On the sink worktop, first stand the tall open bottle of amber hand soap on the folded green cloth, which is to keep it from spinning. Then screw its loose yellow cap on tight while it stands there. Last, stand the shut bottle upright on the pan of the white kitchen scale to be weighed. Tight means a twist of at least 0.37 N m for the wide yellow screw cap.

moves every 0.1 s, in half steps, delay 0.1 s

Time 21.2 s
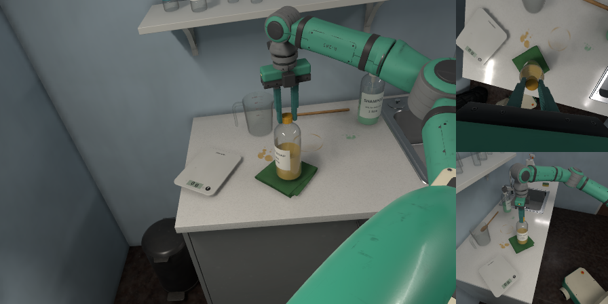C538 R523648464500600500599500512033e592596398

R499510502
R500510500
R501508498
R500508500
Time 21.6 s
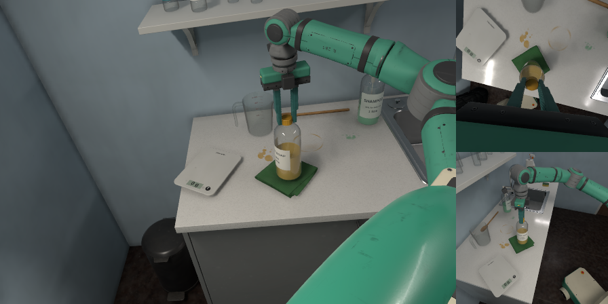C538 R523650464500600500599500512033e592597398

R500510500
R500512500
R500500500
hold
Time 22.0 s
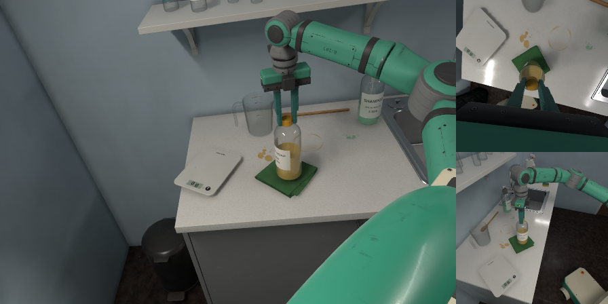C538 R523650464500600500599500512033e592598398

hold
hold
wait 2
R500502500500520500500
R500504500500544500500
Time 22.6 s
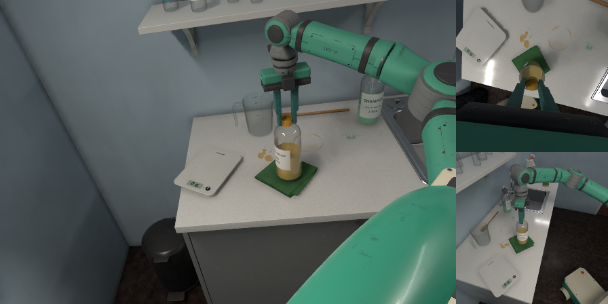C538 R523650464500600500600500510033e592597398

R500506500500564500500
R500508500500580500500
R500508500500594500500
R500508500498604499500
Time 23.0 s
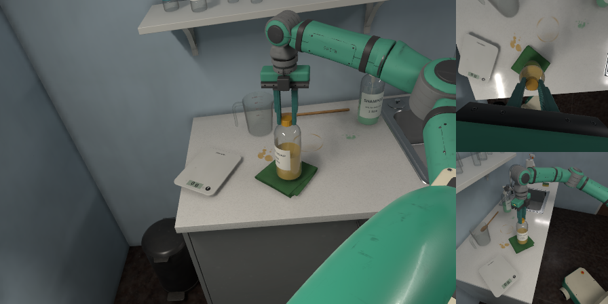C538 R523650464500600500591500459033e592595398

R500508500500608500500
R500508500500608500500
R500508500500608500500
R500508500498608499500
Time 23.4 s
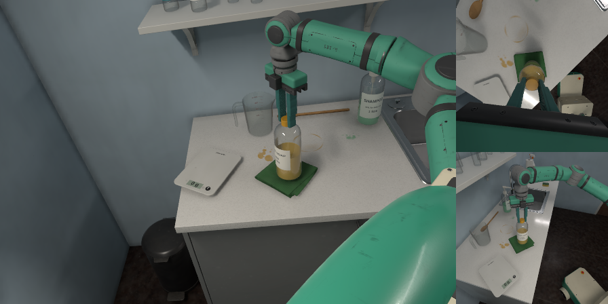C538 R523650464500600500533500406033e592592397

R500508500499606502500
R500508500500606500500
R500508500500608500500
R500508500499608502500
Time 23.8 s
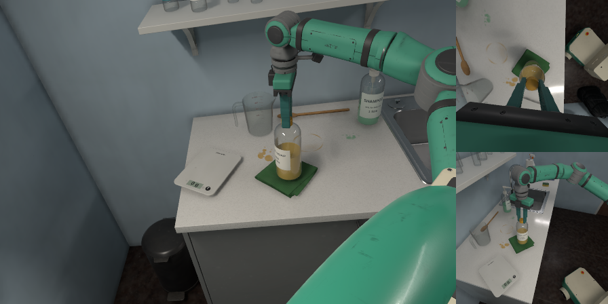C538 R523650464500600501454501411033e592588396

R500508500499608502500
R500508500499608502500
R500508500499608502500
R500508500499608502500
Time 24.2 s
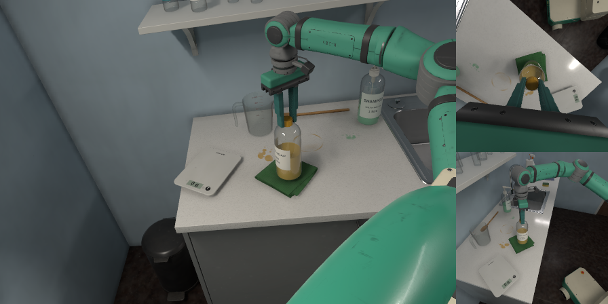C538 R523651464500600500404500472033e591584394

R500508500499608502500
R500508500499608502500
R500508500500608500500
R500508500500606500500
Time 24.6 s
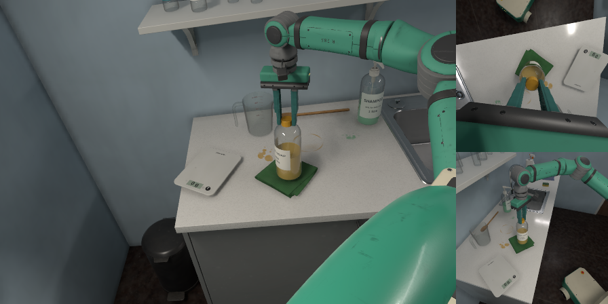C538 R523651464501600500414500551033e589579393

R500508500500606503500
R500506500500606500500
R500506500500600500500e503504502
R500504500502590501500e519534511
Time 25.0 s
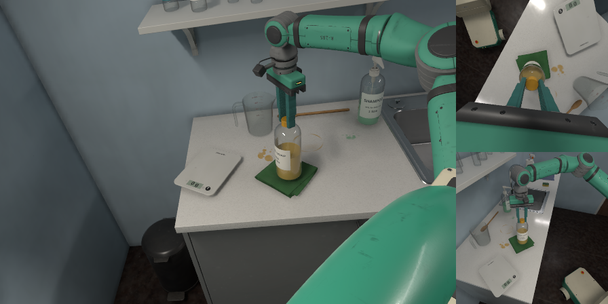C538 R523651464500600500476500597033e588577392

R500502500502572501500e518536513
R500500500500554500517e507514505
R500500500500530500500
hold
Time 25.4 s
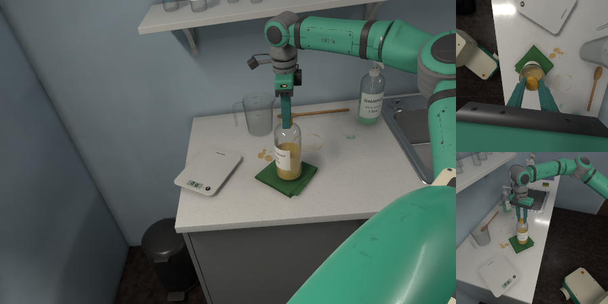C538 R523651464500600500524500597047e589581393

R500500500502502501500
hold
R502498501500500500500
hold
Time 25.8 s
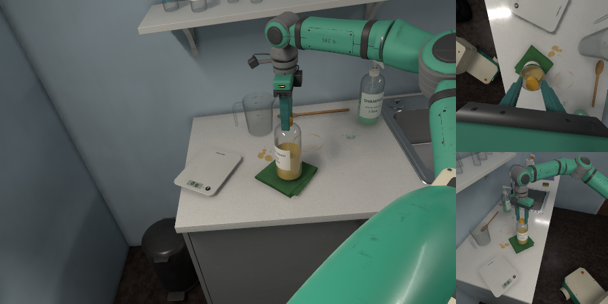C538 R523651464500600500526500597050e590581393

R500500500
hold
R500500500500496500500
R500500500500478500500
R500500500500456500500
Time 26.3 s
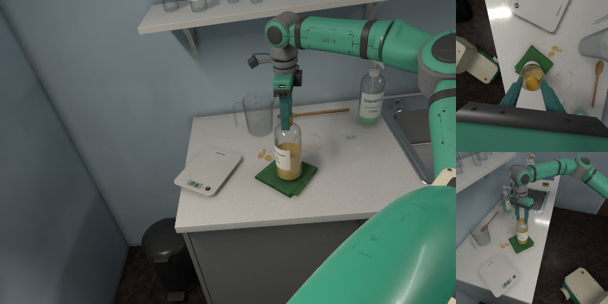C538 R523651464500600500523500597050e590581393

R502498501500434500500
R502498501500414500500
R500500500500400500500
R500500500500392500500
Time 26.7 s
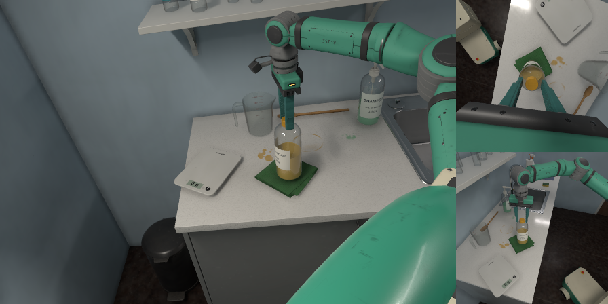C538 R523651464500600500467500595050e591585395

R500498500500388500500
R503498500500386500500
R503498500500386500500
R500500500500386500500
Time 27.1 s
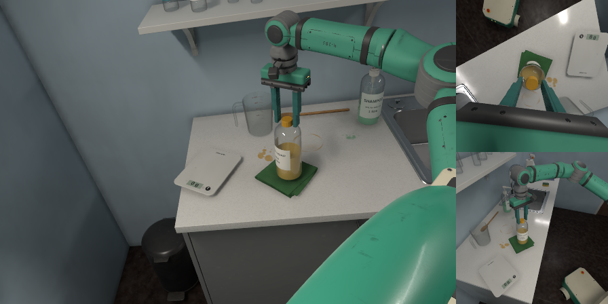C538 R524650464500600500407500537050e592589396

R499500502502386501500
R500500500500386500500
R501500498500388500500
R498500499500388500500
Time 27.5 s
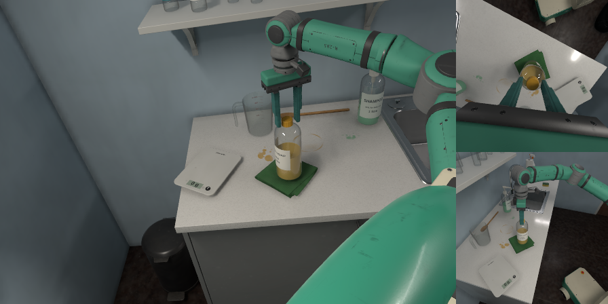C538 R524650464500600500412500453050e592593397

R502500501500386500500
R500500500500386500500
R500498500500386500500
R500498500500386500500
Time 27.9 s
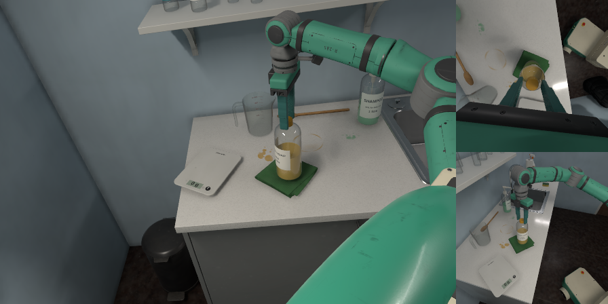C538 R524650464500600500479500402050e593596398

R500502500500388500500
R500500500500388500500
R500500500500386500500
R500500500500388500500
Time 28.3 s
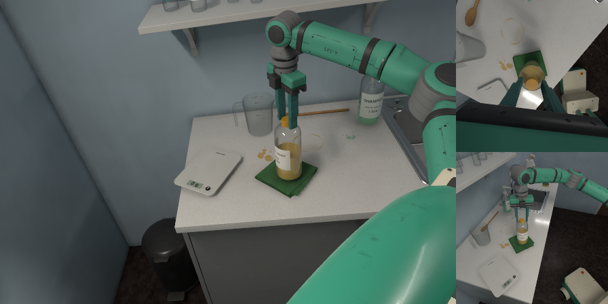C538 R524650464500600500561500421050e593599399

R502500501500396500500
R500500500500406500494
R500500500500424500500
R500498500500444500460
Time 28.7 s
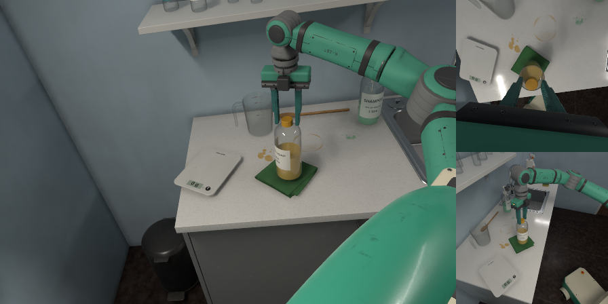C538 R524650464499600500599501484044e593601399

R501498498501470498460
R501500498501490498490
R502500501500498500490
R502500501498500499490
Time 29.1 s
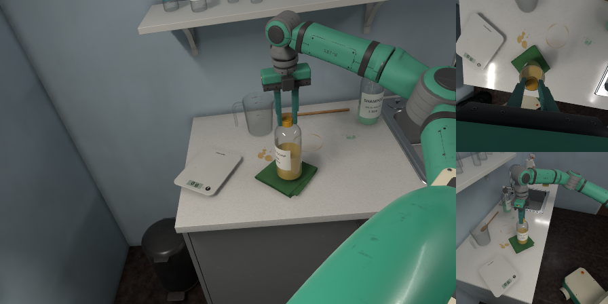C538 R524650464500600500600500504033e593601399

hold
hold
hold
hold
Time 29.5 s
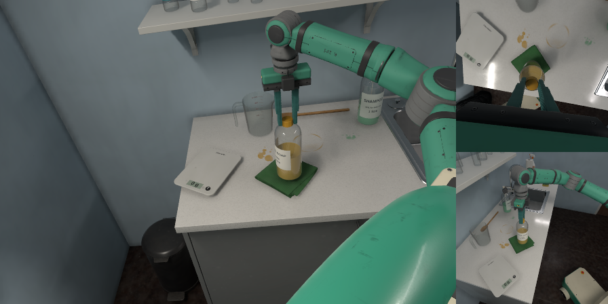C538 R524650464500600500600500504033e592601399

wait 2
R500502500500514500500
R500508500500538500500
R500514500500560500500
R500520500500572500500
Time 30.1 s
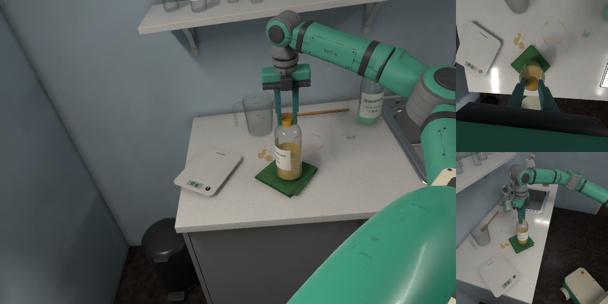C538 R524650464500600500598501478033e593600399

R500524500498578499500
R500526500498580499500
R500528500500582500500
R500528500500582500500
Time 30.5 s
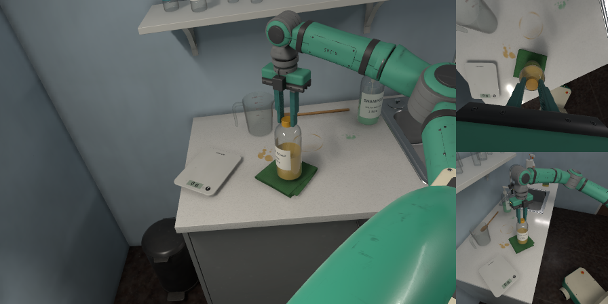C538 R524650464500600501568501427033e593599399

R500528500498580499500
R500530500498580499500
R500530500498580499500
R500530500500580500500
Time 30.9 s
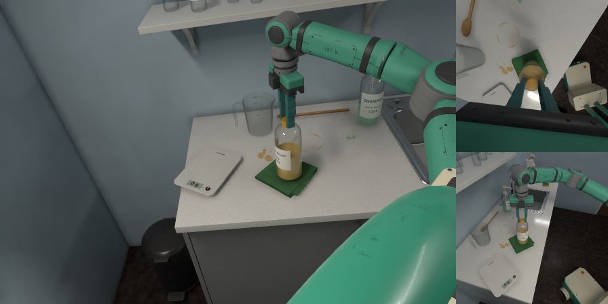C538 R524651464500600501514501401033e593597398

R500530500499582502500
R500530500497582500500
R500530500498580499500
R500528500498580499500
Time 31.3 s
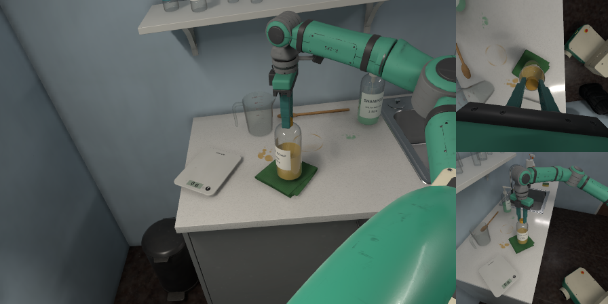C538 R524651464500600501455501411033e593594397

R500530500500580500500
R500530500500580500500
R499530502497582500500
R499530502497582500500
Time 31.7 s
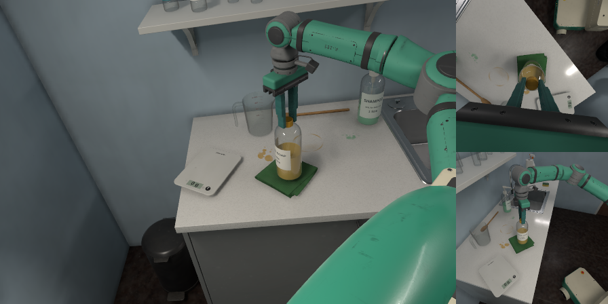C538 R524651464500600500412500453033e592592397

R500530500500580500500
R502530501500580500500
R500530503497580500500
R502530501498580499500
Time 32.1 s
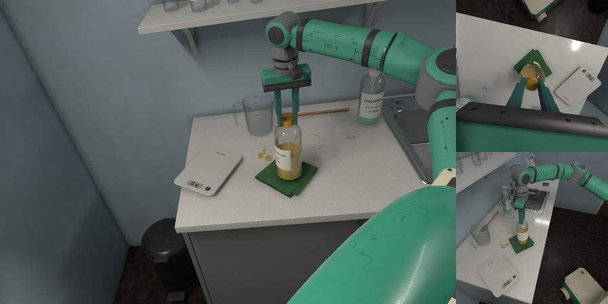C538 R524651464500600500401500511033e592589396

R502530501500580500500
R502530501500574500500
R502530501498564499500
R502530501498550499500
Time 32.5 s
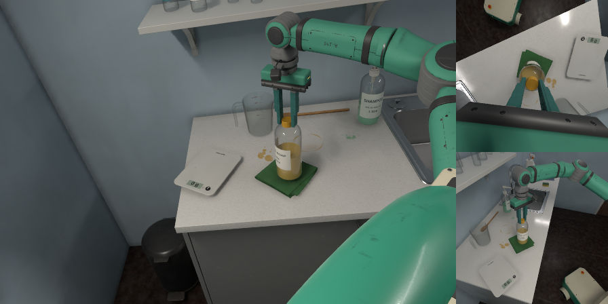C538 R524651464500600501421500561033e591586395

R502530501498542499500
R502530501499538502500
R502530501499538502500
R502530501498538499500
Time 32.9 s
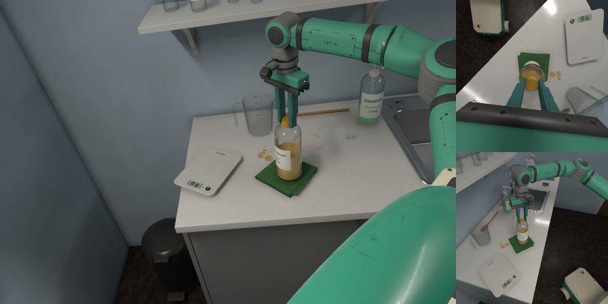C538 R524651464500600501442499582033e591584394

R502532501498538499500
R499500502500498500500
hold
hold
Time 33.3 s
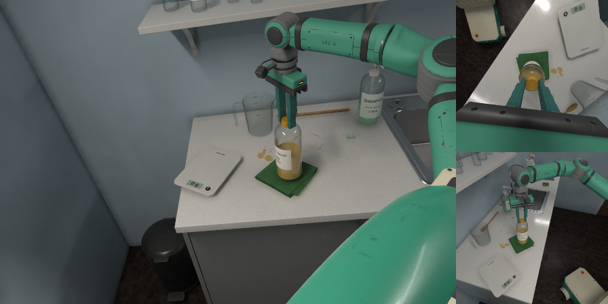C538 R523651464500600501447500585033e591584394

hold
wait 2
R501502498
R501508498
R502514501
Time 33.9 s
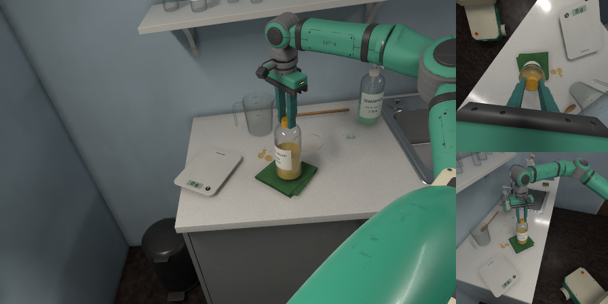C538 R523651464500600501447499585033e591584394

R500520500
R501524498
R501526498
R503526500500510500500
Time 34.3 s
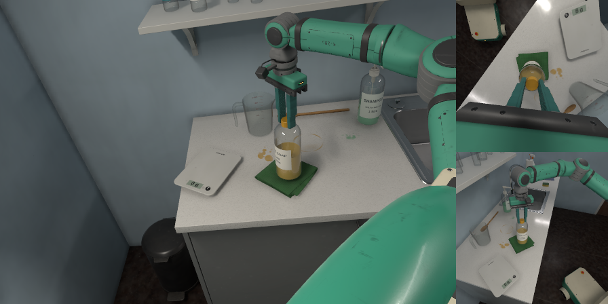C538 R523651464500600501447499585033e591584394

R503528500500522500500
R503528500499532502500
R500500500500498500500
hold
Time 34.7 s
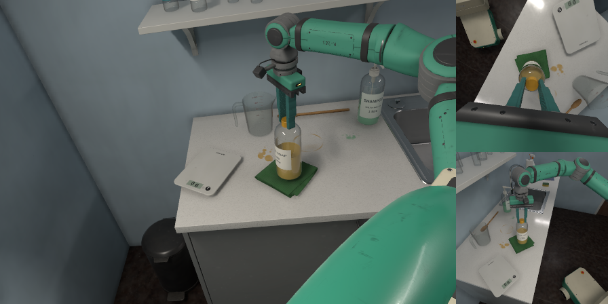C538 R523652465500600501455499589033e591583394

hold
hold
R500500500
R500500500500500500537
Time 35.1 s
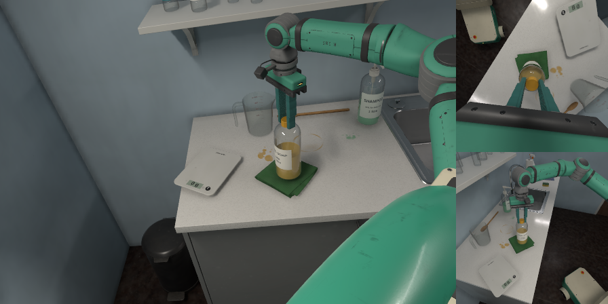C538 R523652465500600502452499588033e591584394

hold
hold
hold
R500500500500500500528
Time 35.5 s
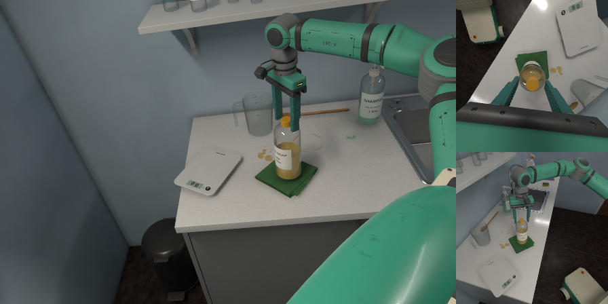C538 R523652464500600502452499588070e591584394

R499500502503494500500e506510502
R500502503504484501530e517524504
R500510503509468501500e526526501
R499520504514454500500e532520496
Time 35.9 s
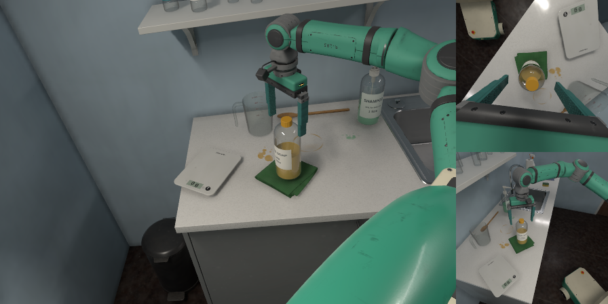C538 R523653465499600505441495580128e594587395

R499528504518446498500
R501538506520440497500
R501544506522438493500
R498544506523440492500
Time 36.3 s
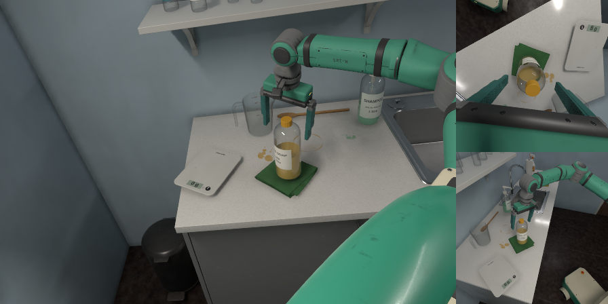C538 R523661466497598519412488545128e602592393

R498544506523440492500
R501544506522440489500
R499540504522444486500
R498536503519450487492
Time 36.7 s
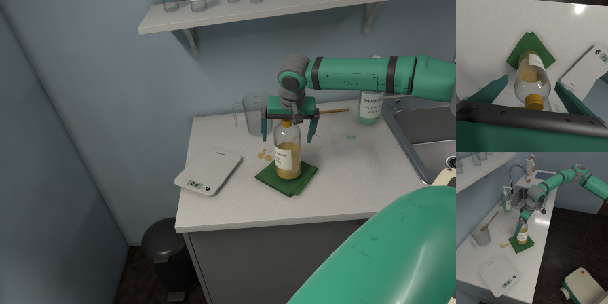C538 R523670467493594534400493500128e609596391

R499528504515462489500
R500518503511476491460
R499510502508488496460
R500504500503496500460
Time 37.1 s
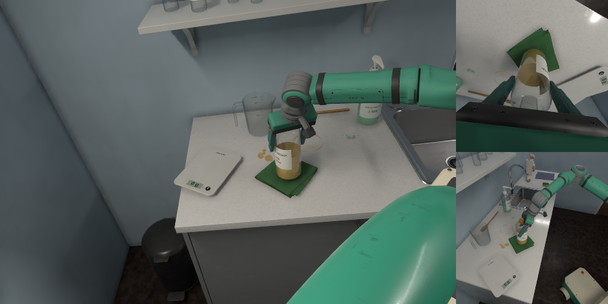C538 R522674468491591541402501478081e612598390

R500502500499500502490
R500502500497500500490
R500502500498500499490
R501502498500500500490
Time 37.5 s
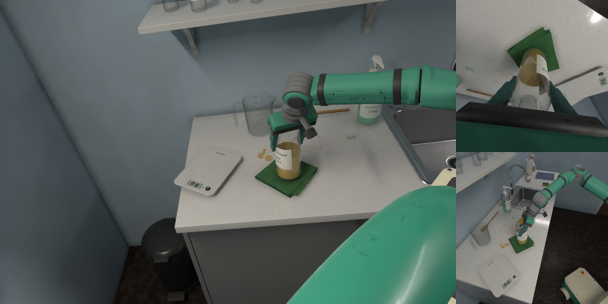C538 R522674468491591541403500478079e612598390

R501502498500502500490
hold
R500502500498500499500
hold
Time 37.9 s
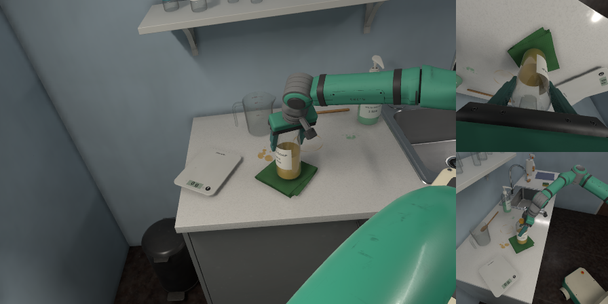C538 R522674468491591541402500478079e612598390

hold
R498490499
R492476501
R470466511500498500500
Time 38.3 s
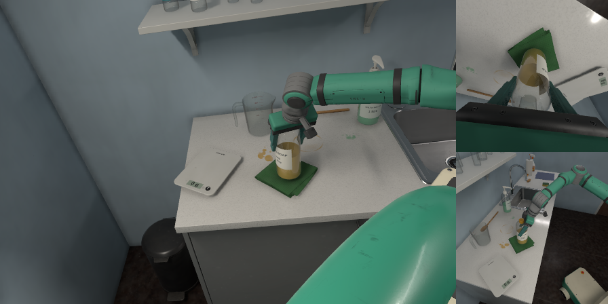C538 R522673468491591540402500478079e611597391

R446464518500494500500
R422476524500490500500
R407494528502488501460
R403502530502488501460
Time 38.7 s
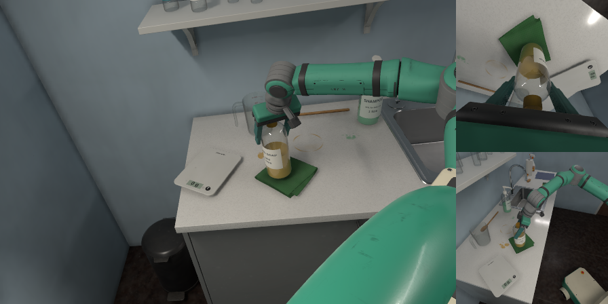C538 R506668473489591540404500471085e598597396

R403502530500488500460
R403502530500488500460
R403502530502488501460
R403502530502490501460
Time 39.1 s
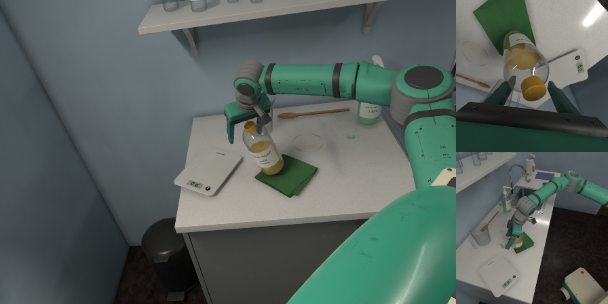C538 R484668479485591538407500462088e578601402

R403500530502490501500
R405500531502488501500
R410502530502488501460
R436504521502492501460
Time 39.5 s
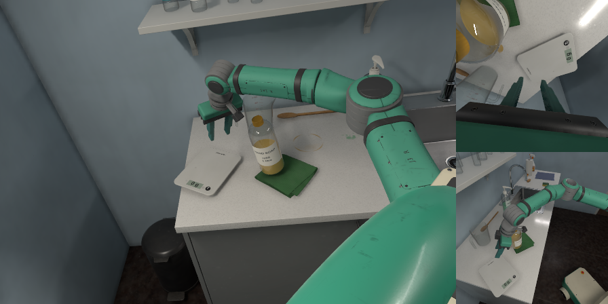C538 R463669486481591536411500455043e556605404

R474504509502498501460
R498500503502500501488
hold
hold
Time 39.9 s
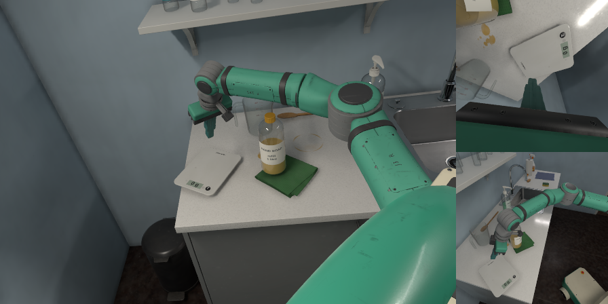C538 R460669487481591536412500453000e552606404

R506500487500502500508
R517500473500502500521
R529498455500504500500
R535498439500506500519
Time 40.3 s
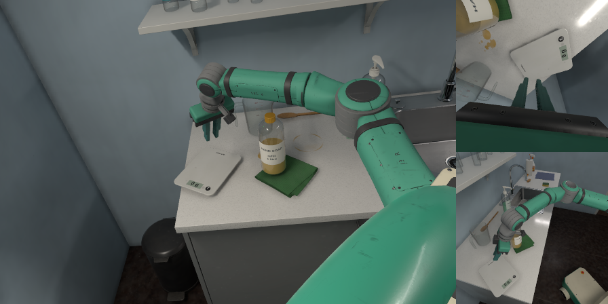C538 R463669481481591537411500455021e560604404

R543498425500506500500
R550498415498508499520
R554498413498508499500
R557498415498508499522
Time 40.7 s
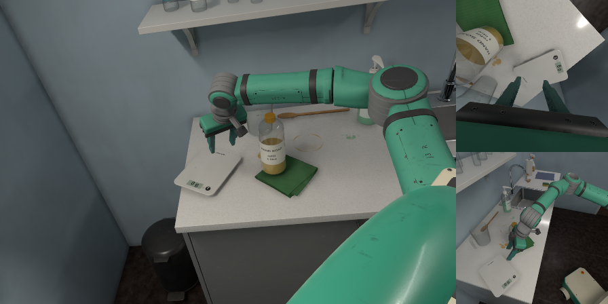C538 R474669463484591539408500460060e576597402

R566500419497508500500
R574498430499508502520
R586498448500510500500
R593498468498510499515
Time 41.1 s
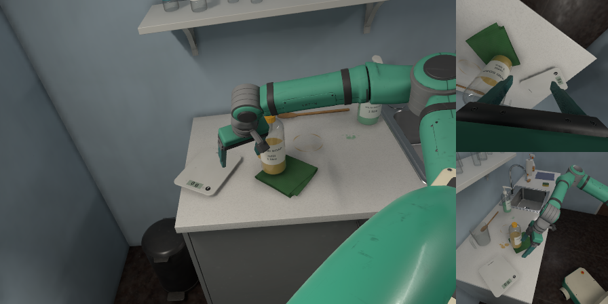C538 R490668448486590541406500467103e594592396

R596498492498508499500
R593498514498506499507
R578500525500504500500
R559500527500504500500
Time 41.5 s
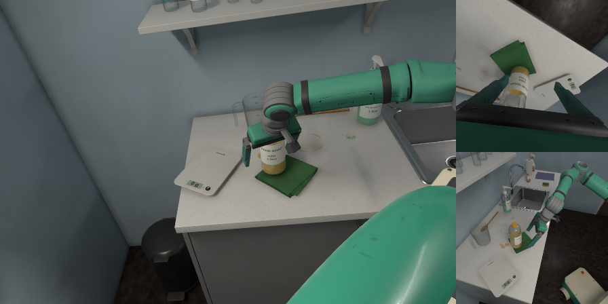C538 R510668450488590541404500471125e610592390

R539500520
R524498514500502500503
R516498509
R508500506
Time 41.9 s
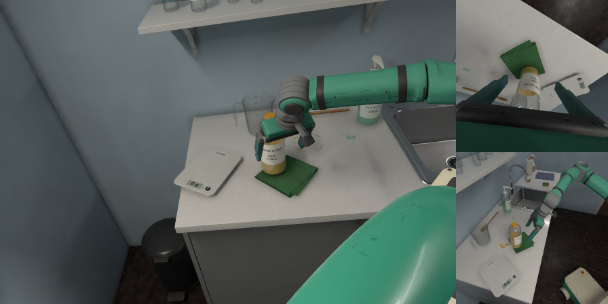C538 R516668454488590541404500473128e614592387

R503500502
hold
hold
hold
R497504515
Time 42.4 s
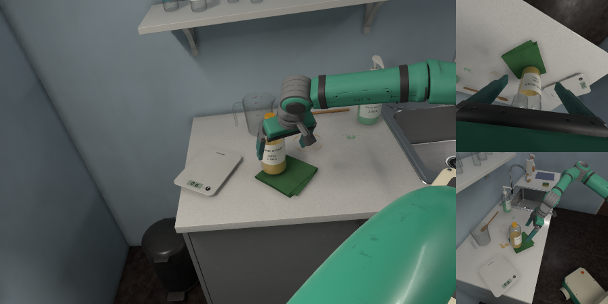C538 R517668454488590541404500473128e614592387

R493510531
R487516550
R484518565
R482522571
